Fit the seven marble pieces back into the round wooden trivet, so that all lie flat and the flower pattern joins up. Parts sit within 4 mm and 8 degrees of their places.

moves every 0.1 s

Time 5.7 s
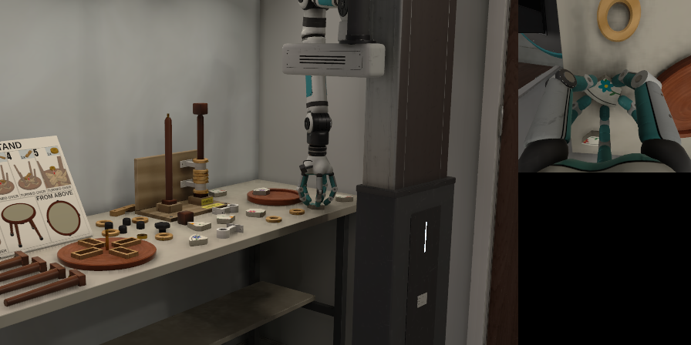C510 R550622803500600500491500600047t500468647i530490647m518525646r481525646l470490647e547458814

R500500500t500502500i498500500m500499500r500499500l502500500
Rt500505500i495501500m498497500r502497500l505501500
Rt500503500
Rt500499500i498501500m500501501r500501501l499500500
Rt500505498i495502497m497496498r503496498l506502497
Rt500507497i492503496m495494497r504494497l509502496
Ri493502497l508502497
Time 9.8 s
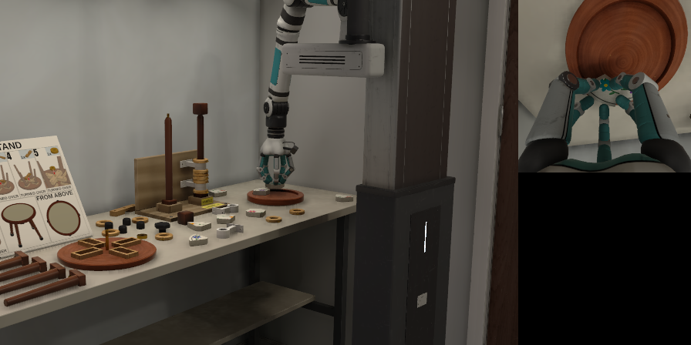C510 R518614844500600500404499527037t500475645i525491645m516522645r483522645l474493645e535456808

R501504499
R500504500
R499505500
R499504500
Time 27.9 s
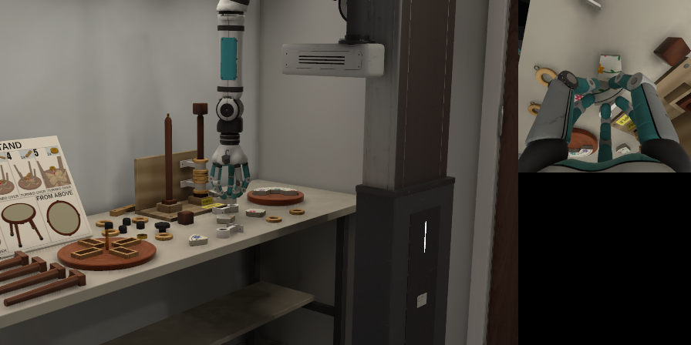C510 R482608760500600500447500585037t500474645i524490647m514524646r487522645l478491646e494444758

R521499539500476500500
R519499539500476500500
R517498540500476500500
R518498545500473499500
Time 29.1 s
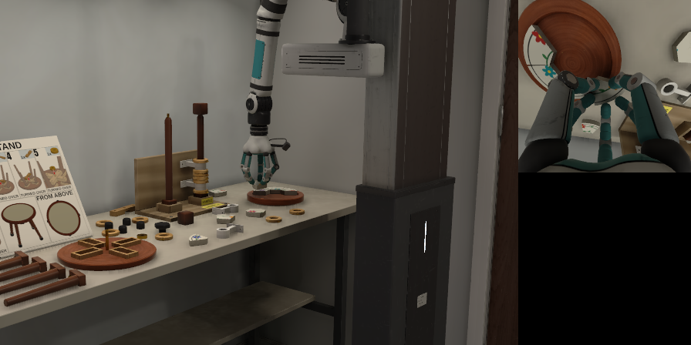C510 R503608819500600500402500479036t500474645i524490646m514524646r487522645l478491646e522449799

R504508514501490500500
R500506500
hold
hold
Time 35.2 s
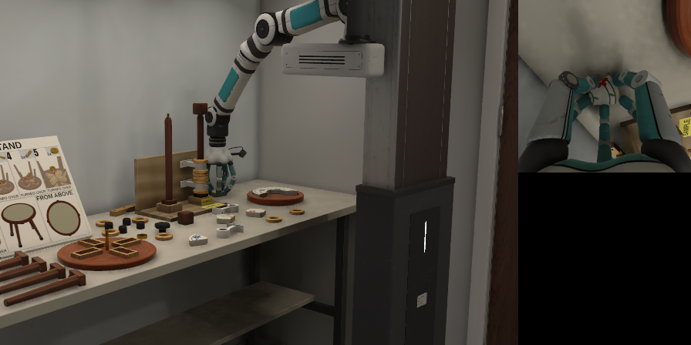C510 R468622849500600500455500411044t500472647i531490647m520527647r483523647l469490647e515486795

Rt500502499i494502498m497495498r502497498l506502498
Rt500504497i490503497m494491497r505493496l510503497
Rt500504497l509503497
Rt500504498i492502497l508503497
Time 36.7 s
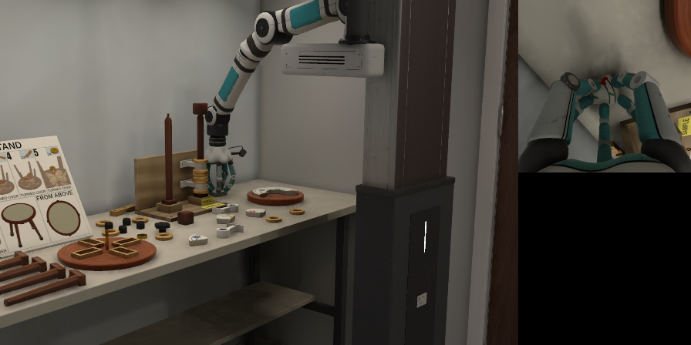C510 R468622848500600500455500411036t500477645i528491646m518524646r485520646l473490646e515484795

R503473500
R505469499500499500500
R514474495500496500500
R528484491500493500500
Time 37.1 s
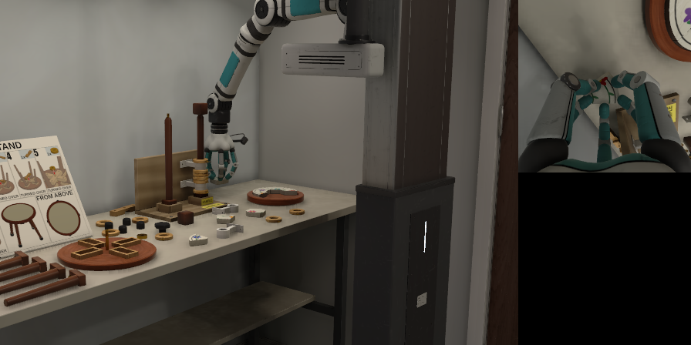C510 R470609847499600500458500409036t500477645i528491646m518524646r485520646l473490646e515470797

R541492487500490500500
R550496484500488500500
R556499481500486500500
R557500480500485499500
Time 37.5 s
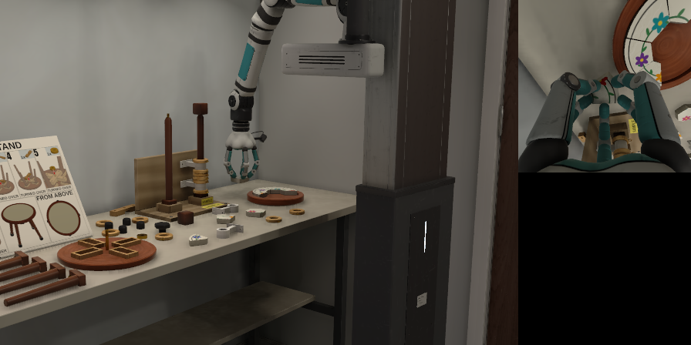C510 R488608842499600500472500404036t500477645i528491646m518524646r485520646l473490646e521456800

R557499481500486499500
R557499481500486500500
R556499481500486500500
R554500482500486499500
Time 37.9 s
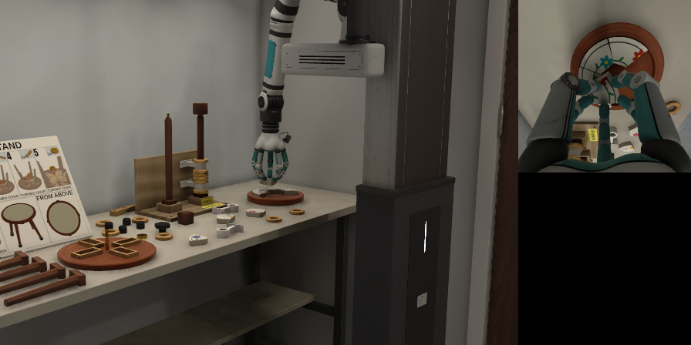C510 R516608832499600501496501400036t500477645i528491646m518524646r485520646l473490646e532448804

R546502485499488499500
R533506489499491500500
R520508493500495500500
R509508496
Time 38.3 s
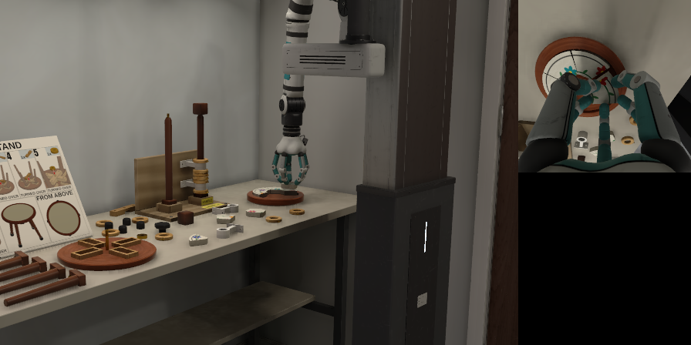C510 R531610827499600500510500401036t500477645i528491646m518524646r485520646l473490646e540448808

R502505499
hold
hold
R501499499
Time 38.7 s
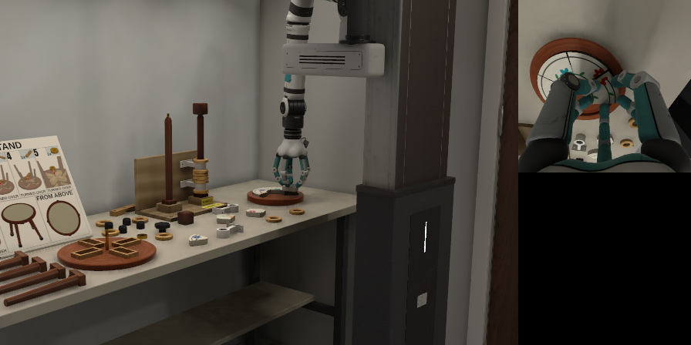C510 R531612827500600500510500401036t500477645i528491646m518524646r485520646l473490646e540449809

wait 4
R500500499
hold
R501499499
hold
hold
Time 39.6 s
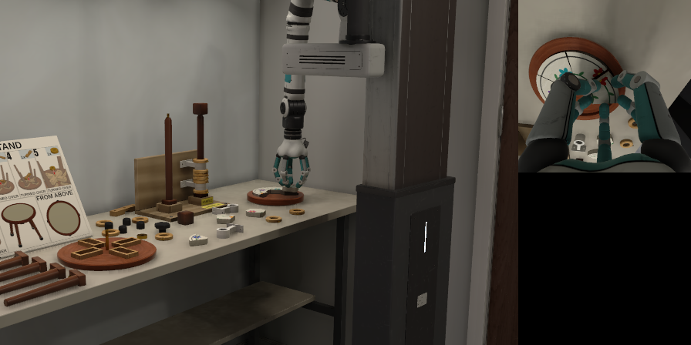C510 R531612827500600500510500401036t500477645i528491646m518524646r485520646l473490646e539449809

R500500499500499500500
R500502499
R500504499
R501504500
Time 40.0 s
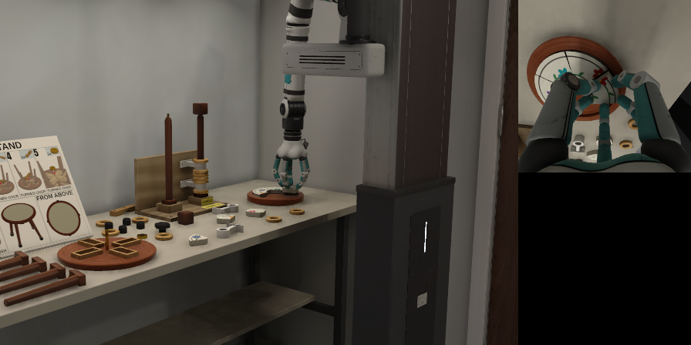C510 R531613827500600500511500401036t500477645i528491646m518524646r485520646l473490646e539451809

R501504500
R500505500
R500505500
R501504500
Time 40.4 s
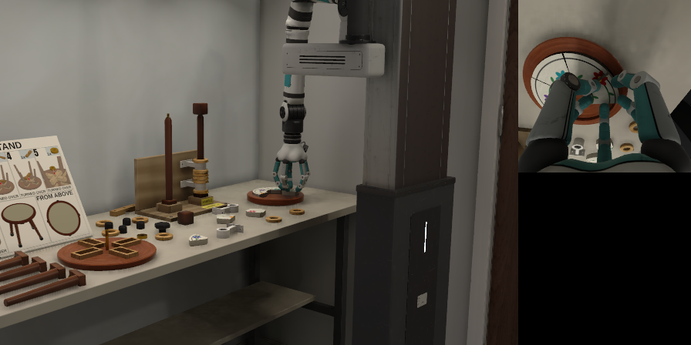C510 R531616827500600500511500401036t500477645i528491646m518524646r485520646l473490646e539453809

R502503500
R501501499
hold
hold
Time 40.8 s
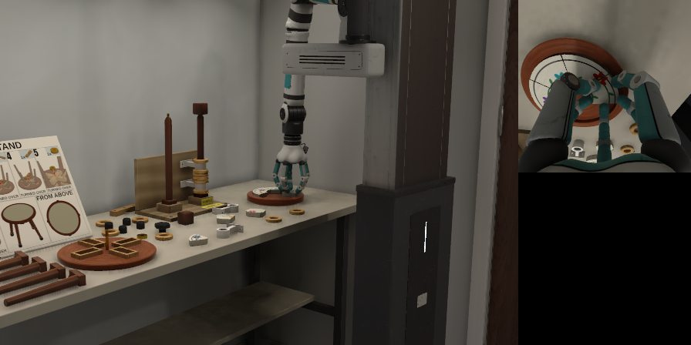C510 R531617827500600500511500401036t500477645i528491646m518524646r485520646l473490646e539454810

hold
Rt500505498i486505494m492489495r507491495l514506494
Rt500499500i493502497m496495498r503498498l506503497
Rt500492501i501500499m501501500r498505500l498501499
Rt500490501i504498500m502504500r496508501l495500500
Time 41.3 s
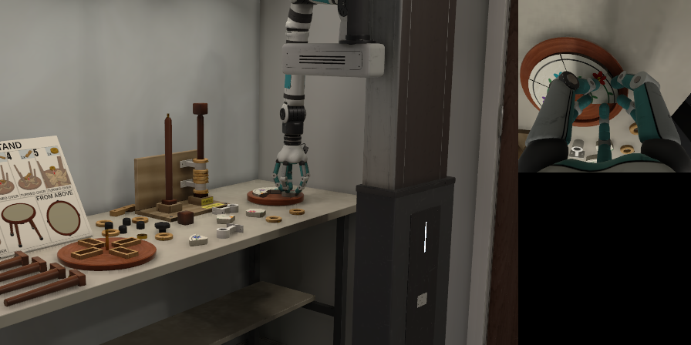C510 R531617827500600500511500401040t500472645i528491645m518523646r484521645l471490646e539454810

Ri506498501m503506501r495509502l495500500
Rt500496501i504499501m502504501r496505501l496499501
hold
R501497500l500500501
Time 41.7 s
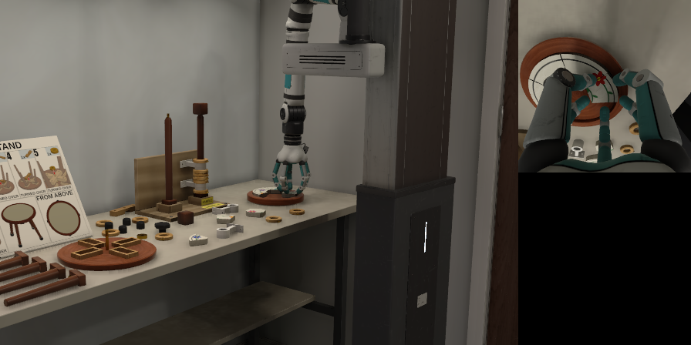C510 R531617827500600500511500401052t500466647i532490646m520528647r480528646l467489647e539454810

R501493500l501500500
R501486500l501500500
R499484497
R497486493
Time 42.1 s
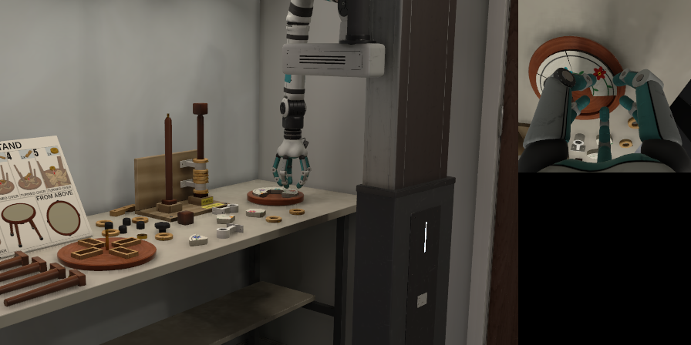C510 R531611826500600500511500401052t500466647i532490646m520528647r480528646l468489647e539449809

R493491484500502500500
R486496471500504500500r500499500
R480499460500505500500
R476500451500505500500
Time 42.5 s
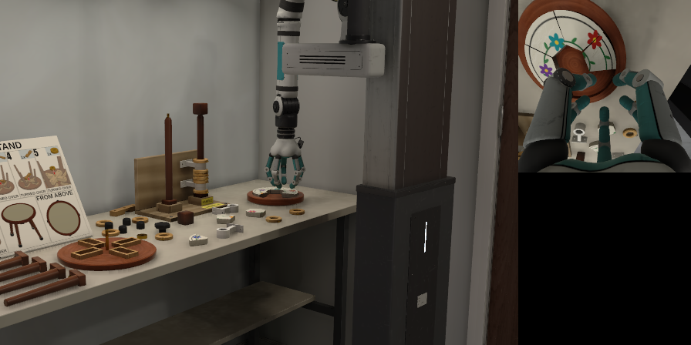C510 R524610812500600500505500400052t500466647i532490646m520528647r479527646l468489647e532446804

R474499447500506500500
R473499447500506500500
R473499448500506501500
R473499447499506501500
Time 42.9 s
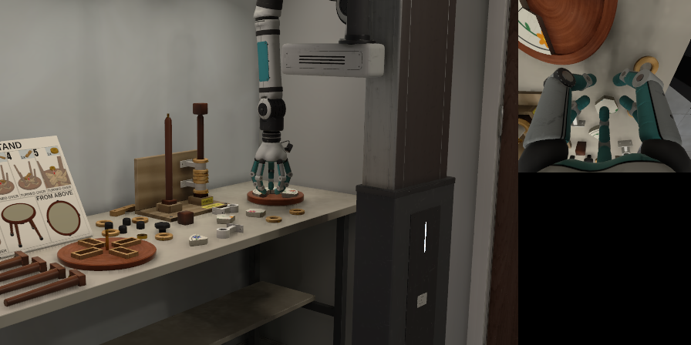C510 R513610792500600501497501400052t500466647i532490646m520528647r480527646l468489647e514445791

R474499447499506500500
R474500447500507500500
R474500448500507501500
R475499448499506501500
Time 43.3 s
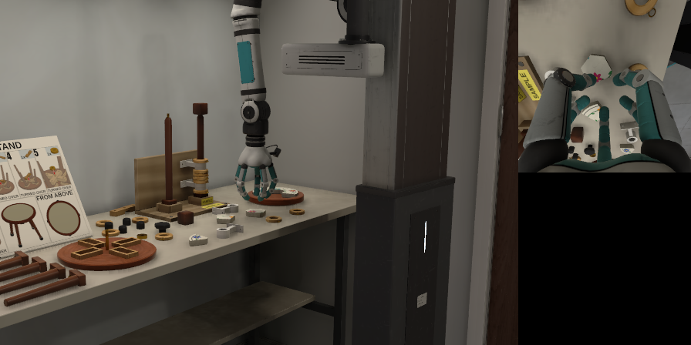C510 R499610765500600501485501401052t500466647i532490646m520528647r480527646l468489647e498446769

R475499448499506501500
R474499448499506500500
R474499448499506500500
R473499448500506501500
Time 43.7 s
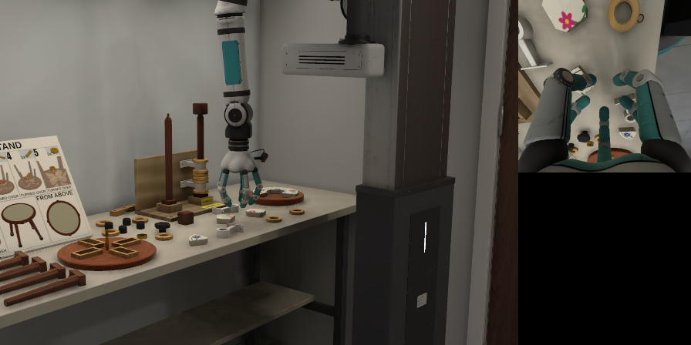C510 R488610742500600501476501403052t500466647i532490646m520528647r480527646l468489647e490445745

R474499448499506501500
R474499448499506500500
R475499451499506500500
R478499457500505500500
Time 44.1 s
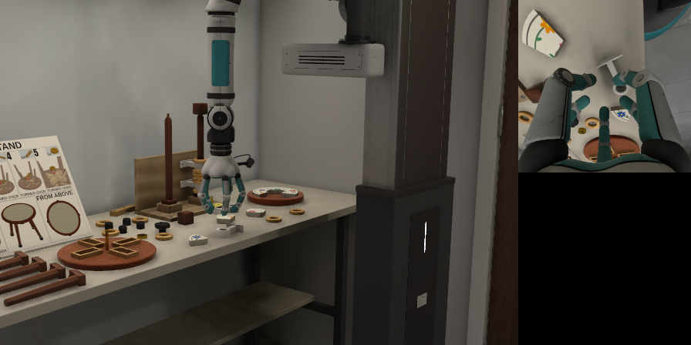C510 R476610720500600500468500405052t500466647i532490646m520528647r480527646l468489647e488446723

R479499460500505500500
R478500458500506501500
R478502455500506501500
R482507461500505500500
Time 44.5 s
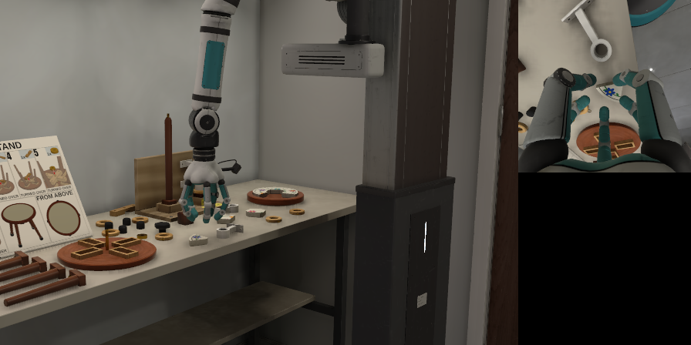C510 R467611703500600501461501408052t500466647i532490646m520528647r480527646l468489647e490449709

R487512473500503500500
R493514486499502500500
R498512495
R501506500
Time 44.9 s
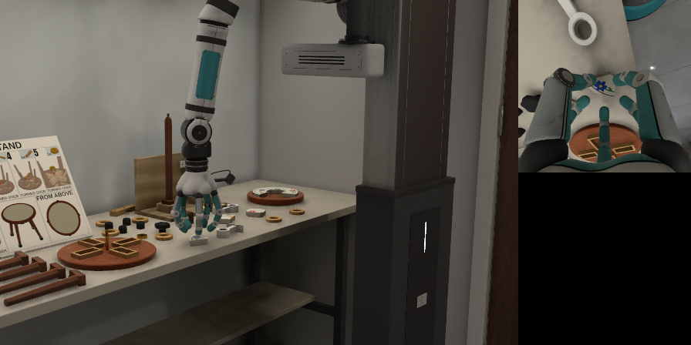C510 R463617695500600500458501409052t500466647i532490646m520528647r480527646l468489647e490456704

hold
hold
R501499500
R501500500
R501504500
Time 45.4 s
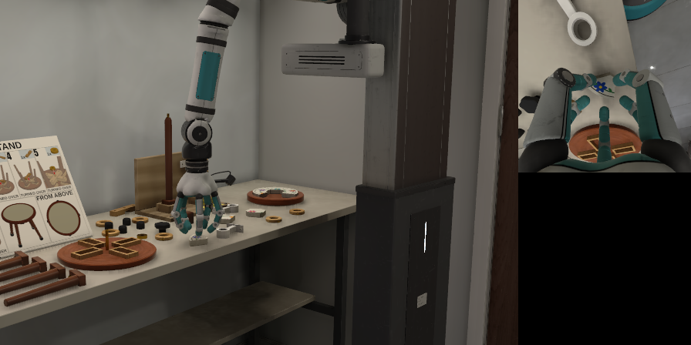C510 R463618695500600500458500409052t500466647i532490646m520528647r480527646l468489647e490456704

R501510501
R501512501
R501510500
R501505500
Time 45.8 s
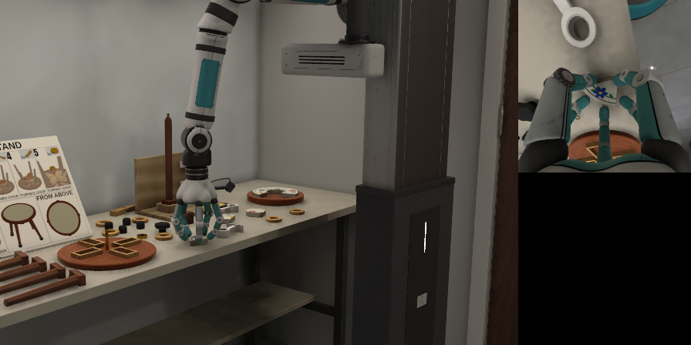C510 R463622695500600500458500409052t500466647i532490646m520528647r480527646l468489647e489461703

R501502500
hold
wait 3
R501499501
R501498501
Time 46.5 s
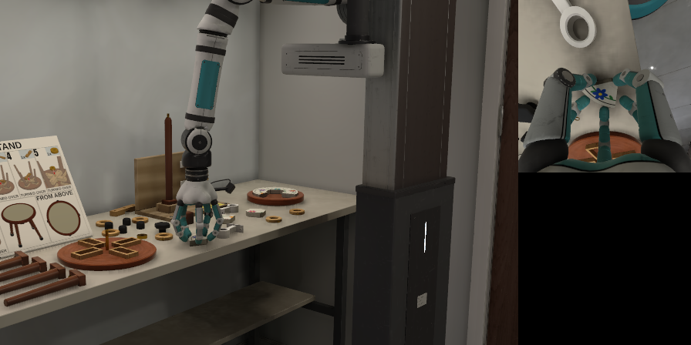C510 R463623695500600500458500409052t500466647i532490647m520528647r480527646l468489647e489461703

hold
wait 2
Rt500503500i497500500m498497500r502498500l503501500
Rt500505500i495501500m497496500r503497500l505502500
Rt500505500m497496500r503497500l505502500
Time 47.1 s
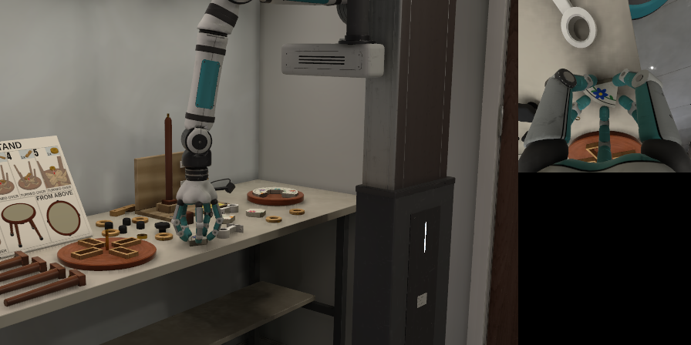C510 R463622695500600500458500409048t500469647i531490647m519526647r481526646l469490647e489461704

Rt500505500i500500499m497495500r503496500l501500499
Rt500505500m497495500r500501500
Rt500501500m497495500r500501500
Rt500502499i498500500m498498499r502498499l503501499
Rt500506497i492502498m495494496r506491496l509503497
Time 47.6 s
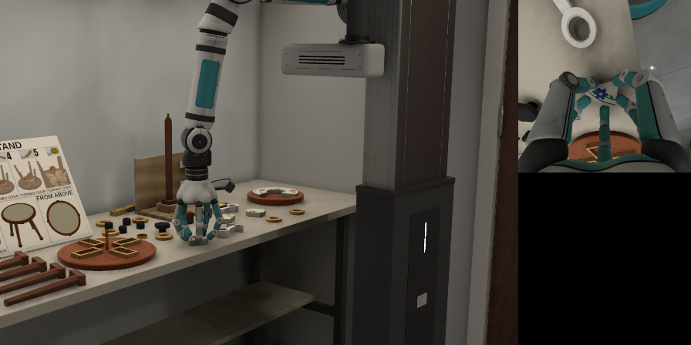C510 R463622695500600500458500409042t500472647i531490646m516522648r481526647l470490647e489461704

Rt500507497m495494496
Rr505493497
Rm496495498l506502498
Rt500504499i494502498m495494497r505494497l508502497
Rt500505498i493503497m495493496r506493496l509502496
Ri492503497m494492496r507492496l510503496
Rt500506497i490504496m493491495r508491495l511503495
R502499501t500507497i489504496r508490495l512503495
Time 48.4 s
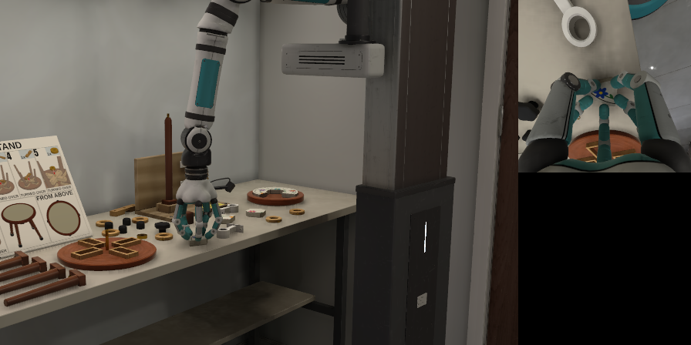C510 R463622695500600500458500409034t500476645i528491645m515519646r483521646l473492646e489461704

R502494501t500508497i488504495m492489494r509489494l514504494
R501486501
R501476501
R502471503500503501500
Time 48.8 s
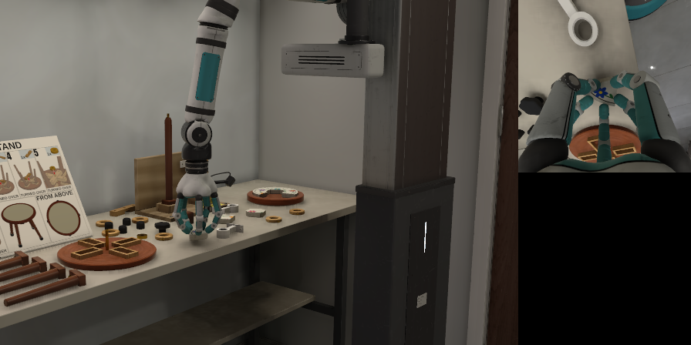C510 R463616696500600500458500409033t500476646i527490646m515518646r483521646l473493646e490455704

R506474508500509500500
R510481517500516500500
R515490527500526500500
R518496535500533500500
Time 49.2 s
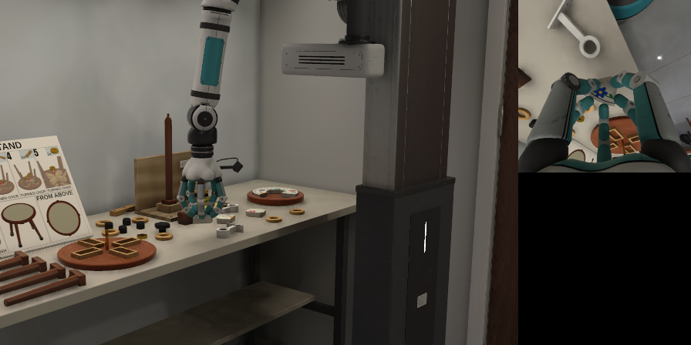C510 R467608703500600500436500423033t500476646i527490646m514518646r483521646l473494646e491446709

R520499539500537500500
R521499541500539500500
R522499541500539500500
R522499540500539500500
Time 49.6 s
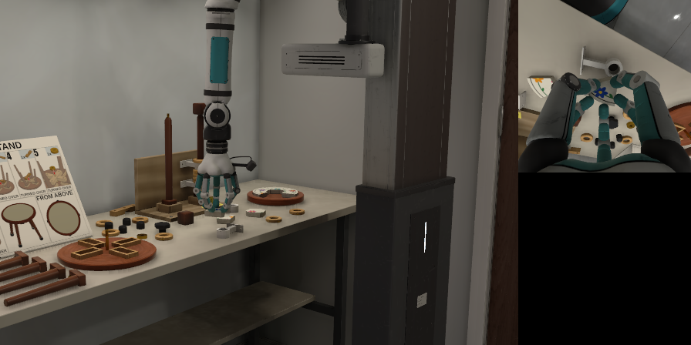C510 R476608721500600500404500471033t500476646i527490646m514518646r483521646l473494646e489444722

R521499540500538500500
R521499540500538500500
R522500540500539500500
R523500540500539500500
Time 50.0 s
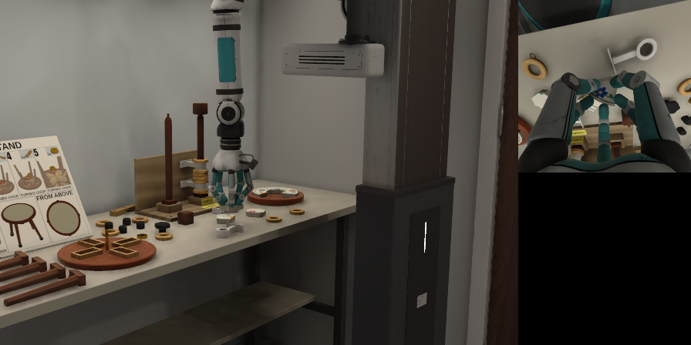C510 R484608738500600500404500529033t500476646i527490646m514518646r483521646l473494646e489444738

R523499540500539500500
R522499540500539500500
R522499540500539500500
R522499540500539500500
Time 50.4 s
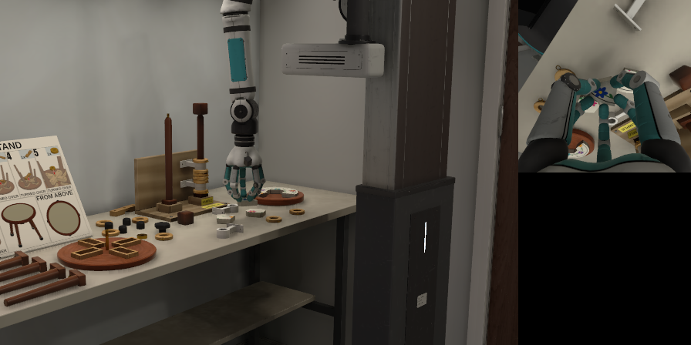C510 R494608756500600500437500578033t500476646i527490646m514518646r483521646l473494646e494444757

R521499540501539500500
R521499540501539500500
R521499539500539501500
R521499540500539501500
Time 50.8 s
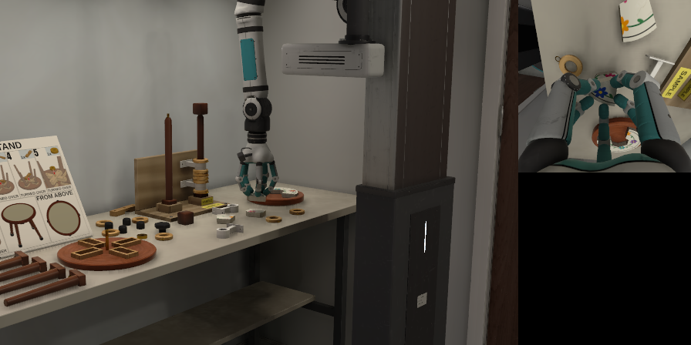C510 R503608774500600500493500600033t500476646i527490646m514518646r483521646l473494646e502444775

R521499540500539500500
R521499540500539499500
R521499540501538500500
R521499540501538500500
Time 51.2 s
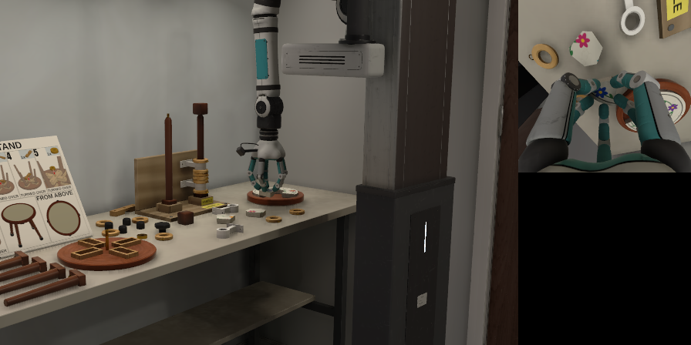C510 R512608792500600500550500586033t500476646i527490646m514518646r483521646l473494646e515444790

R521499540500539500500
R521499539500538500500
R521499537500537500500
R518501533500533501500
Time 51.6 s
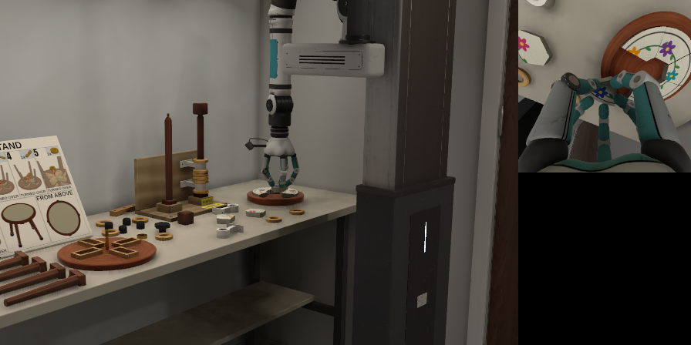C510 R520608808500600500586500550033t500476646i527490646m514518646r483521646l473494646e527444801

R514505524501524500500
R510508514501515500500
R505508506501507500500
R502506501
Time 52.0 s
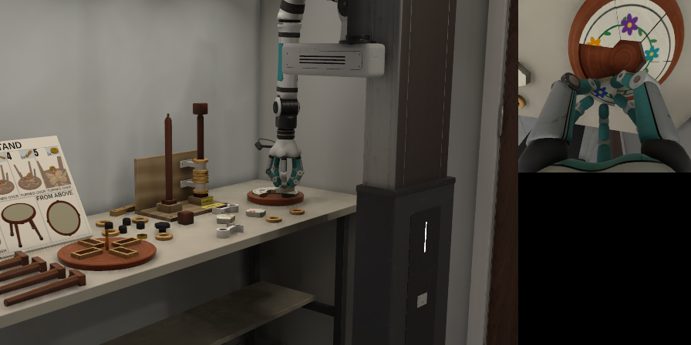C510 R525611818499600500598501519033t500476646i527490646m514518646r483521646l473494646e533448805

hold
R500500499500500500500
hold
R501499499
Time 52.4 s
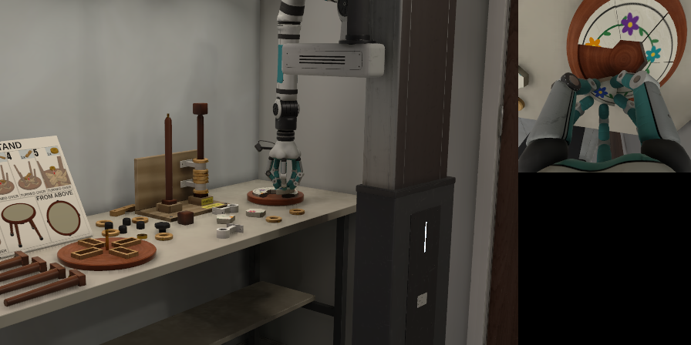C510 R525612818499600500598501519033t500476646i527490646m514518646r483521646l473494646e532449805

hold
hold
R501500500
R501502500
R501504500
